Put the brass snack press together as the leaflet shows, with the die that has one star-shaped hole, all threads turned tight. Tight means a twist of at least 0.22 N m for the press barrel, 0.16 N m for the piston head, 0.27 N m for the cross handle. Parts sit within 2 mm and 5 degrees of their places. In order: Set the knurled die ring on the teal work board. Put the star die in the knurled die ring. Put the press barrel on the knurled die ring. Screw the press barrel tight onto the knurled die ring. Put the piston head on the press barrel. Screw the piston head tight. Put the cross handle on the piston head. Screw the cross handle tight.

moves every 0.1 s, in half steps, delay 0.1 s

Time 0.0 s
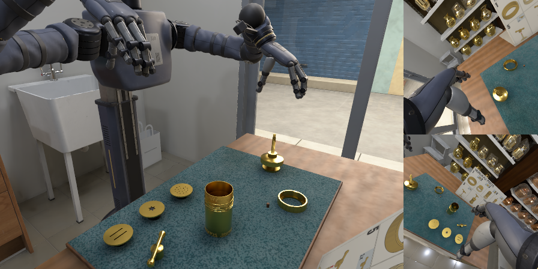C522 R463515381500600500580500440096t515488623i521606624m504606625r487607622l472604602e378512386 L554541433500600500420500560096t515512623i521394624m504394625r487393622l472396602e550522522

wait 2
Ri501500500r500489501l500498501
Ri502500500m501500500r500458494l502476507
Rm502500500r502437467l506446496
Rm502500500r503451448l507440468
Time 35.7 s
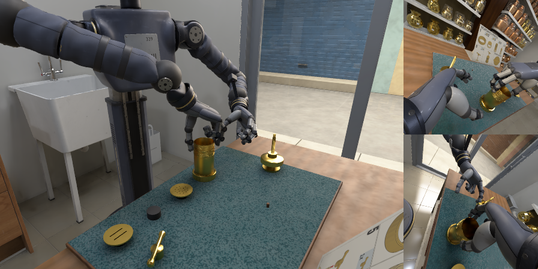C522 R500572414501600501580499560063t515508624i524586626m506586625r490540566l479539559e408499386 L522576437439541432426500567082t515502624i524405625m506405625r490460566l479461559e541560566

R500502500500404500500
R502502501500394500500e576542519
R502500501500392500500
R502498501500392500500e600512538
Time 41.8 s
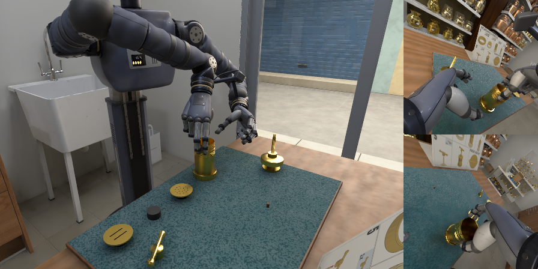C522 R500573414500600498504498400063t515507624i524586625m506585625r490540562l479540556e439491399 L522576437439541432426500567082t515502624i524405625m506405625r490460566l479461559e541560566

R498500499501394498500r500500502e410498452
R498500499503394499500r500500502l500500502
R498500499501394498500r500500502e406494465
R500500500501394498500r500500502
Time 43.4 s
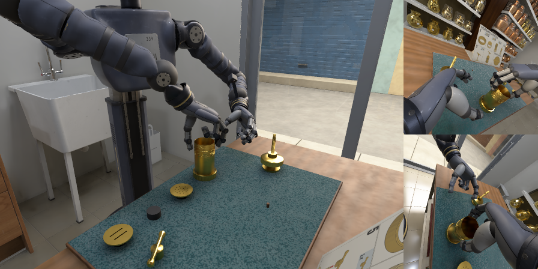C522 R500573414501600500591499541063t515507624i524586625m506586625r490540566l479539560e409490388 L521576437439541432426500567082t515502624i524405625m506405625r490460566l479461559e541560566

R500500500500434500500
R500500500500420500500
R500500500500404500500
R500502500500394500500e578544520
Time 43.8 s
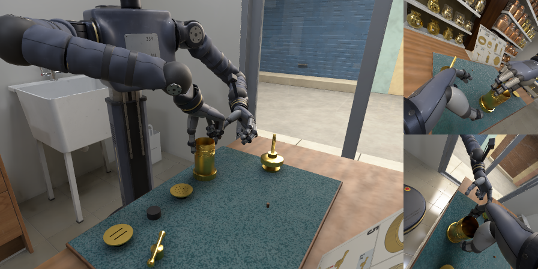C522 R500573414500600501553499585063t515507624i524586625m506586625r490540566l479539560e413507387 L522576437439541432425500567082t515502624i524405625m506405625r490460566l479461559e541560566

R502502501500392500500e593524530
R502500501500392500500e602508539
R502500501499392502500
R500500500497392501500e597494552
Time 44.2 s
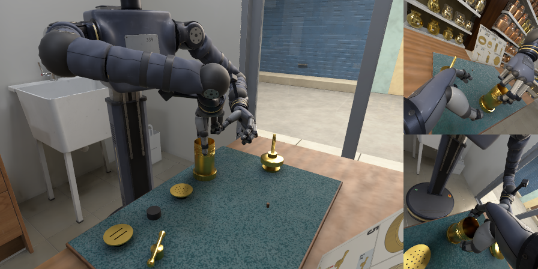C522 R500573414500600502475498597063t515507624i524586625m506586625r490540566l479539560e434511394 L522576437439541432425500567082t515502624i524405625m506405625r490460566l479461559e541560566

R500500500497392501500t500504500i500496500m500498500
R501498498497400501500t500506500i500494500m500490500
R500502500496412503500t500506500e547488540
R501500498496432500500t500505500i500495500m500495500
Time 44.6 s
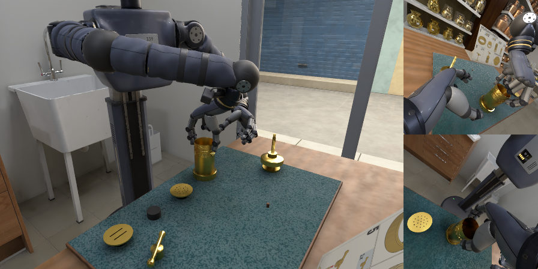C522 R500573414499600503417498555054t515511624i524581625m506579625r490540566l479539560e448509404 L522576437439541432426500567082t515502624i524405625m506405625r490460566l479461559e541560566

R499500497496452500500t500502500i500499500m500499500
R499500497497472501500t500510499i500496500m500495499r500500499l500500499
Rt501518498i499493500m500491498r500500497l501500497
Rt501523497i499490499m500489498
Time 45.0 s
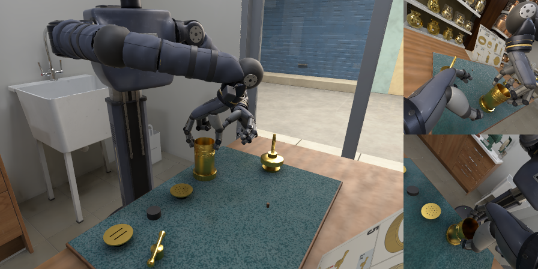C522 R500573414498600501406498534051t516513624i524578625m506579625r490540565l479539559e451508406 L522576437439541432426500567082t515502624i524405625m506405625r490460566l479461559e541559566

Rr500500497l501500497
R500500500498502499500t500523496i499489498m500487497r500500497
R500506500498512499500l500500498
R500510500500528500500i499490499r500500497l500500498
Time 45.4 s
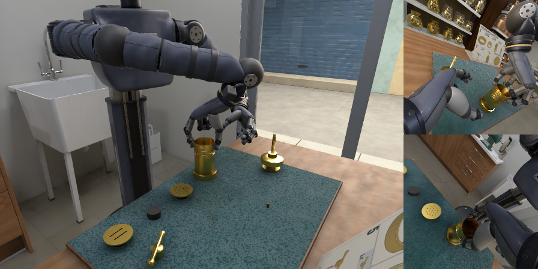C522 R500573414498600500407498537050t515513624i524577625m506579625r491540561l479539555e451508406 L522576437439541432426500567082t515502624i524405625m506405625r490460566l479461559e541559566

R500512500500550500500
R500512500501570498500t502522497r500501497l500501498
R501512498501590498500
R499510497500602500500e432514454
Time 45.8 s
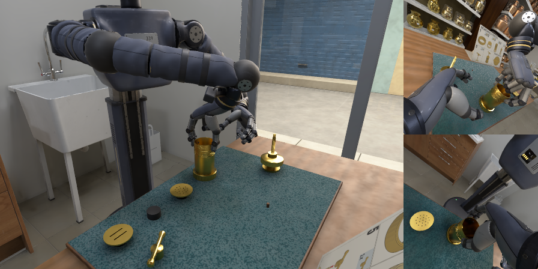C522 R500573414499600501436499577050t515514624i524578625m506579625r491541558l479540553e444512400 L521576438439541432426500567082t515502624i524405625m506405625r490460566l479461559e541559566

R499510497500608500500t501521497m500488498r499501498l500501498e417506448
R500512496500610500500e405508449
R500510496501610498500e402502454
R500510496501610498500t501520497r500502499e398490461
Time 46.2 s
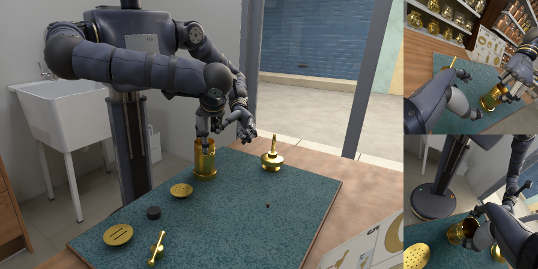C522 R500573415500600501511499599050t516514624i524578625m507580625r490542556l478541551e425512390 L522576438439541432425500567082t515502624i524405625m506405625r490460566l479461559e541560566

R500512496501608498500e407484470
R499510493500604500500e421472479
R499510493500590500500e443454489
R499512493500572500500e472442497
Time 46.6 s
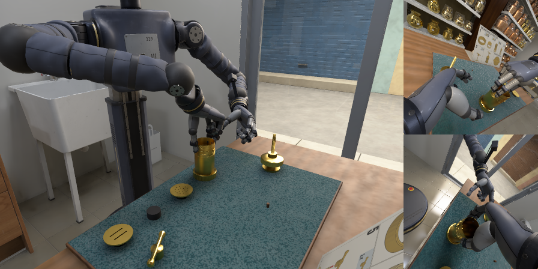C522 R500573415501600501575499566050t516514624i524578625m507580625r490543555l478541551e408505386 L522576438439541432426500567082t515502624i524405625m506405625r490460566l479461559e541559566

R498512495500562500500e489434503
R498510495500558500500t499520497
R496510494500552500500
R496512494500546500500e516452513
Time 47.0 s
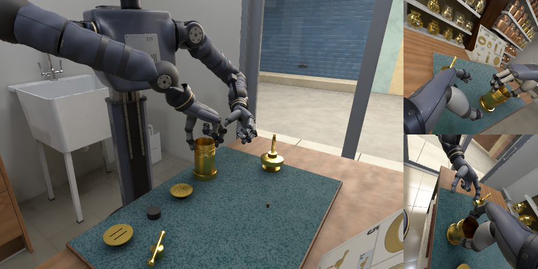C522 R501573415502600500596498529050t517514624i524578625m507579625r490543555l478541551e409489388 L522576438439541432426500567082t515502624i524405625m506405625r490460566l479461559e541560566

R496512495501544503500e502494501
R496510495501544503500e491536491
R496512494499544502500e480556485
R496512494499564502500e493582487
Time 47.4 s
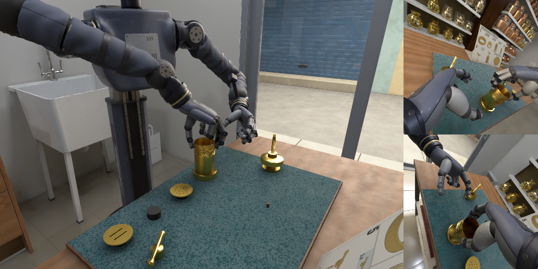C522 R501573415502600500600498497050t516514624i524578625m507580625r490543555l478541551e407493387 L522576438439541432426500567082t515502624i524405625m506405625r490460566l479461559e541560566

R496510494499588502500
R496510494500604500500
R496512495500608500500e575536516
R497512496499610502500e591528524
